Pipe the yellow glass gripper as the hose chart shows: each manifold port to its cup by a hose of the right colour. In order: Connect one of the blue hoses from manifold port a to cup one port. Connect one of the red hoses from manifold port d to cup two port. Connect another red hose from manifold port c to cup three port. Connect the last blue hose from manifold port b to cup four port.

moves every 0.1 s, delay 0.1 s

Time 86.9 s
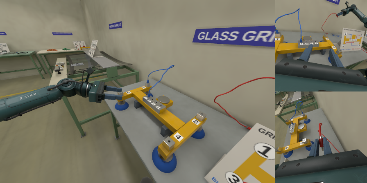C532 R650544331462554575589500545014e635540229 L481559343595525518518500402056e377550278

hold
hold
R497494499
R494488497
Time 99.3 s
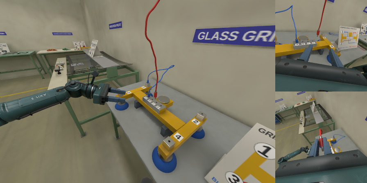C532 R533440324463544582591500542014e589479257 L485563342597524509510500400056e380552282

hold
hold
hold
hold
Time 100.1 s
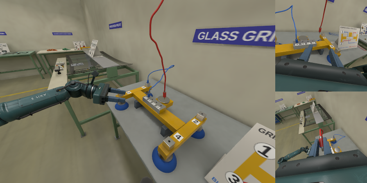C532 R533440324463544582591500542014e589479257 L485563342597524509510500400056e380552282

hold
hold
hold
hold
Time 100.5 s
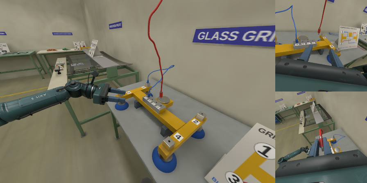C532 R533440324463544582591500542014e589479257 L485563342597524509510500400056e380552282

hold
hold
hold
hold
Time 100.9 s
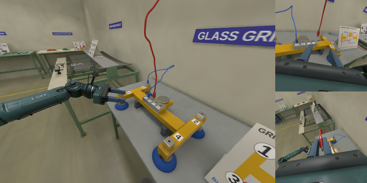C532 R533440324463544582591500542014e589479257 L485563342597524509510500400056e380552282

hold
hold
hold
hold
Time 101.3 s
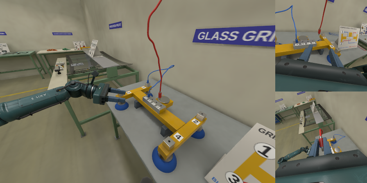C532 R533440324463544582591500542014e589479257 L485563342597524509510500400056e380552282

hold
hold
hold
hold
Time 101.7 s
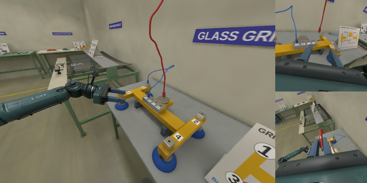C532 R533440324463544582591500542014e589479257 L485563342597524509510500400056e380552282

hold
hold
hold
hold
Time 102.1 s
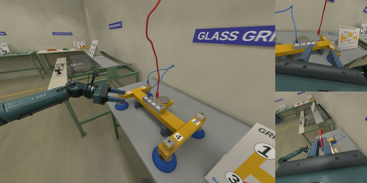C532 R533440324463544582591500542014e589479257 L485563342597524509510500400056e380552282

hold
hold
hold
hold
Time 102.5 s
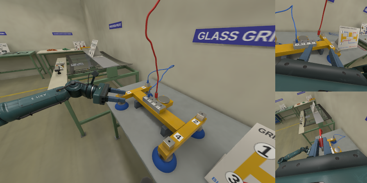C532 R533440324463544582591500542014e589479257 L485563342597524509510500400056e380552282

hold
hold
hold
hold
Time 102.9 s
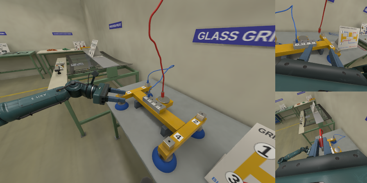C532 R533440324463544582591500542014e589479257 L485563342597524509510500400056e380552282

hold
hold
hold
hold
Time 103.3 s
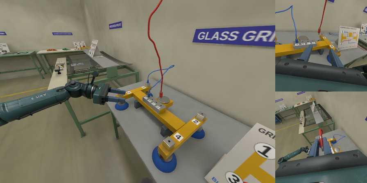C532 R533440324463544582591500542014e589479257 L485563342597524509510500400056e380552282

hold
hold
hold
hold
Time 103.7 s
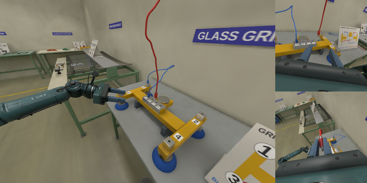C532 R533440324463544582591500542014e589479257 L485563342597524509510500400056e380552282

hold
hold
hold
hold
